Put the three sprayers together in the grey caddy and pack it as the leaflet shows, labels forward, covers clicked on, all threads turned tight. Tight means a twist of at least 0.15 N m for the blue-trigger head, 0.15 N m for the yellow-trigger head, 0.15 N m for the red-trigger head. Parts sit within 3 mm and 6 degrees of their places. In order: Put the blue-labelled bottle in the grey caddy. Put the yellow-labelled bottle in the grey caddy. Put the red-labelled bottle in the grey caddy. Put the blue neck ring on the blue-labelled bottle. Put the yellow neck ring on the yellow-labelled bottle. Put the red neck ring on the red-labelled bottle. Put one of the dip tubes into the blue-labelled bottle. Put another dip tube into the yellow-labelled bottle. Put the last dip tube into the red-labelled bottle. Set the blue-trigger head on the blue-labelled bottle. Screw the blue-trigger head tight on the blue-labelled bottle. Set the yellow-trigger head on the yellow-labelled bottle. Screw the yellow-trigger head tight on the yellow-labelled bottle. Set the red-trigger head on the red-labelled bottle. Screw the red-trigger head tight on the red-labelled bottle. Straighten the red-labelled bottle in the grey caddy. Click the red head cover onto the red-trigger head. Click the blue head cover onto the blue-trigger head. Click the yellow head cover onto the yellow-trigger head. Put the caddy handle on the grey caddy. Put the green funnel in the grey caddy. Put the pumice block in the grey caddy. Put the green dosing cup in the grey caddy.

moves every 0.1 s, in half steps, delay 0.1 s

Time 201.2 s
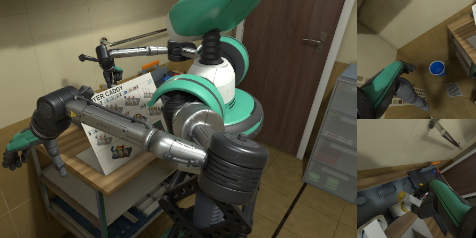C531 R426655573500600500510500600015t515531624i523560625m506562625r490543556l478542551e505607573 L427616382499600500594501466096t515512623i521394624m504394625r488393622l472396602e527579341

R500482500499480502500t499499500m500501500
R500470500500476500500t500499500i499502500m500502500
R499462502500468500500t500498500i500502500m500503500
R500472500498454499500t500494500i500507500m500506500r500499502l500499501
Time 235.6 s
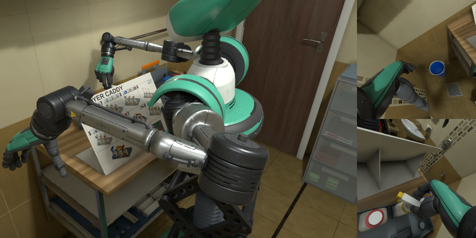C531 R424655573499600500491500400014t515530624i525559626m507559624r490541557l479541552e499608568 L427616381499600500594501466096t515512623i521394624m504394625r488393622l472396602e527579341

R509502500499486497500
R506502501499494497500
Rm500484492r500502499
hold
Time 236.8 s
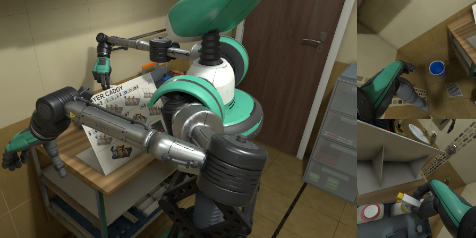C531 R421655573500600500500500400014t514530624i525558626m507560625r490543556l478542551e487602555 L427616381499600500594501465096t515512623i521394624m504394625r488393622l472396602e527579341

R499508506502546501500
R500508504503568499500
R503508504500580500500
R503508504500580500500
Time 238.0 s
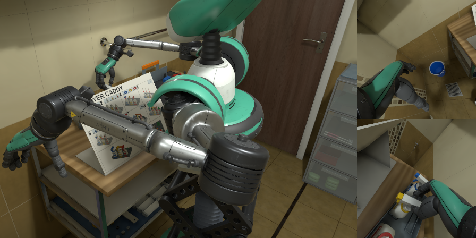C531 R420655573499600500426500432014t514531624i525558626m507560625r490543556l478542551e519609580 L427616381499600500594501465096t515512623i521394624m504394625r488393622l472396602e527579341

R502510501500524500500
R502510501498516499500t509536484i495479491
hold
hold
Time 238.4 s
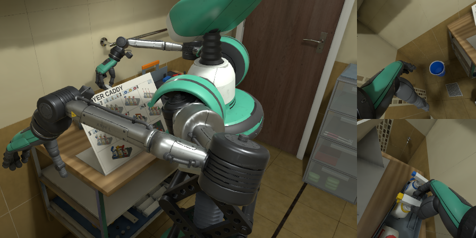C531 R420655573500600500418500442014t514530624i526558626m507560625r490543556l478542551e522609582 L427616381499600500594501466096t515512623i521394624m504394625r488393622l472396602e527579341

R502510501500508500500
R502510501500516500500
R502510501501520498500
R502510501501520498500
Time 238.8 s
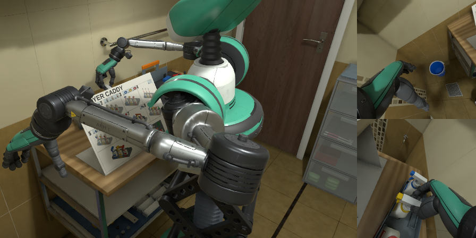C531 R420655573499600500414499448014t515530624i526557626m507560625r490543556l478542551e523608582 L427616381499600500594501466096t515512623i521394624m504394625r488393622l472396602e527579341

R502510501500518500500
R503510499500518500500
Rt509536483i493479490
hold
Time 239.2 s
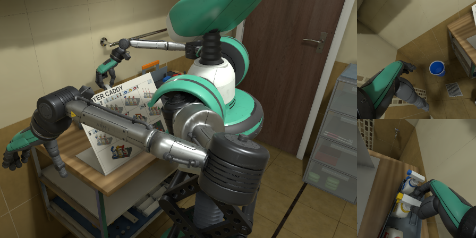C531 R420655573499600500409499459014t515530624i526557626m507560625r490543556l478542551e525608583 L427616381499600500594501466096t515512623i521394624m504394625r488393622l472396602e527579341

hold
R502506501
R502502501501504498500
R502502501501512498500
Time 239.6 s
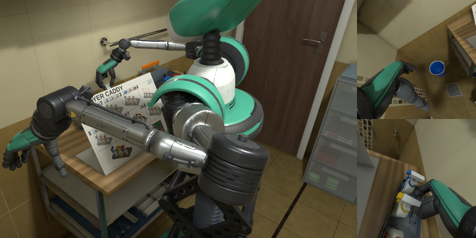C531 R420655573500600500409500460014t515530624i525558626m507560625r490543556l478542551e526608583 L427616381499600500594501466096t515512623i521394624m504394625r488393622l472396602e527579341

R502502501500520500500
hold
R502502501500506500500
R500502500500502500500
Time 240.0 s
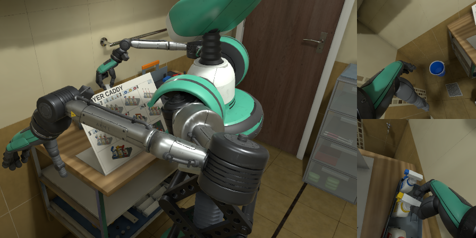C531 R421655573500600500405500468014t515530624i525558626m507560625r490543556l478542551e527607583 L427616381499600500594501466096t515512623i521394624m504394625r488393622l472396602e527579341

hold
hold
R502504501500492500500
R502504501500482500500
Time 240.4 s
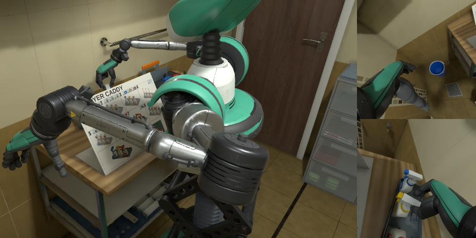C531 R420655573500600500405500468014t516530624i525558626m507559625r490543556l478542551e527607583 L427616381499600500594501466096t515512623i521394624m504394625r488393622l472396602e527579341

R501506498498478499500
R500506500498480499500e488500496
R500506500500480500500
R503506499500482500500
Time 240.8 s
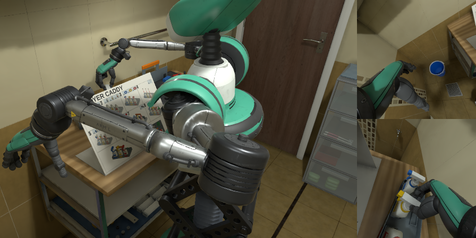C531 R420655573500600500411500455014t518530624i525559626m507558624r490543556l478542551e525608583 L427616381499600500594501466096t515512623i521394624m504394625r488393622l472396602e527579341

R503506499500488500500
Ri494477489m499487493
hold
hold
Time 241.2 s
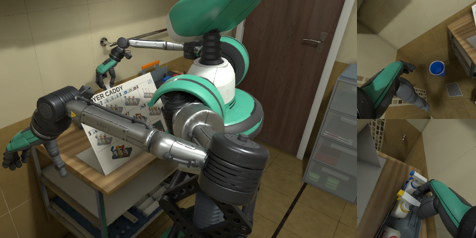C531 R420655573499600500414499448014t519530624i526558626m507558624r490543556l478542551e523608582 L427616381499600500594501466096t515512623i521394624m504394625r488393622l472396602e527579341

R502506501498494499500
R502506501498486499500t504537483i492478490
R502506501500484500500
R502506501500484500500
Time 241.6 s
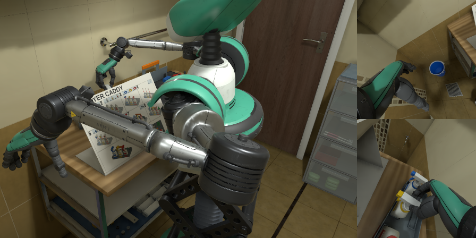C531 R420655573500600500418499443014t518530624i526558626m508558624r490543556l478542551e522608582 L427616381499600500594501466096t515512623i521394624m504394625r488393622l472396602e527579341

hold
hold
hold
R501502498501506498500
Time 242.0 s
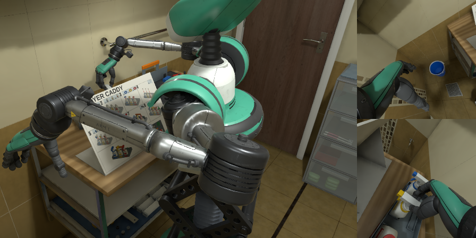C531 R420655573499600500421499439014t518530624i525559626m508558624r490543556l478542551e521609581 L427616381499600500594501466096t515512623i521394624m504394625r488393622l472396602e527579341

R500498500501510498500t503537484
R502498501500510500500
R502498501500510500500
R500498500500520500500
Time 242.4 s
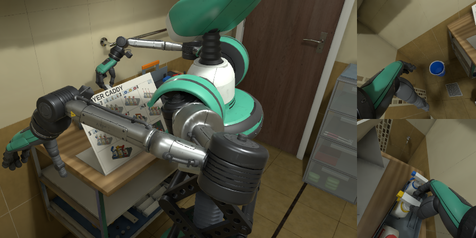C531 R421655573500600500418500443014t517530624i525558626m508559625r490543556l478542551e522608582 L427616382499600500594501465096t515512623i521394624m504394625r488393622l472396602e527579341

R500498500500528500500
R501498498499522502500
hold
R500500500
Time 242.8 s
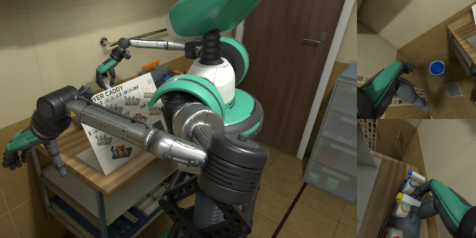C531 R421655573500600499410499456014t515530624i525558626m508559625r490543556l478542551e525608583 L427616382499600500594501466096t515512623i521394624m504394625r488393622l472396602e527579341

hold
hold
R500500500501506498500
R500502500501512498500t508537483i495479491m497485493
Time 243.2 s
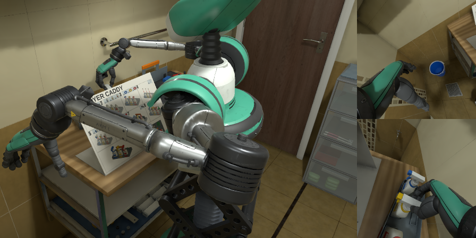C531 R421655573500600499410500457014t514530624i525557626m508559625r490543556l478542551e525608583 L427616382499600500594501465096t515512623i521394624m504394625r488393622l472396602e527579341

R500502500502516501500
R500500500502518501500
R501500503500512500500
Re504492502
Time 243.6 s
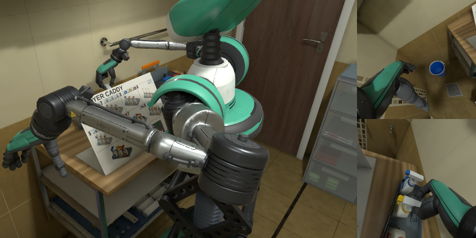C531 R421655573500600500406500466014t510530624i517557626m504560625r490543556l478542551e527607583 L427616381499600500594501466096t515512623i521394624m504394625r488393622l472396602e527579341

hold
hold
R501502503500488500500t511529489i503481492m501488495
R499502502500474500500t504510497i502494498m500496498
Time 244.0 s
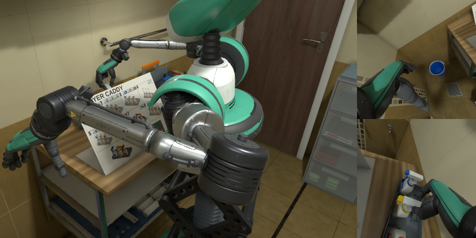C531 R421655573500600500406500466014t510530624i517557626m505560625r490543556l478542551e527606583 L427616381499600500594501466096t515512623i521394624m504394625r488393622l472396602e527579341

R500502500500472500500t499500500i499500500m499500500
R500498500500480500500t497499500i497501500m499502500
R500492500t498499500i498501500m500503501
R502484501t499499499i499502499m500503500
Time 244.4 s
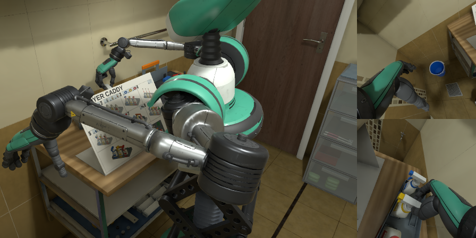C531 R420655573500600500413500450019t510527625i517559626m504561625r490543556l478542551e524607583 L427616382499600500594501465096t515512623i521394624m504394625r488393622l472396602e527579341

R506470505500506500500t501497499i500507499m500506500r500498502l500499502
R515460515500516500500t503492500i502512500m501511500r500499504l500499503
R531464532500534500500t504491500i504514500m501512500r500498507l501497504
R546476546501550498500m501508500l501499505
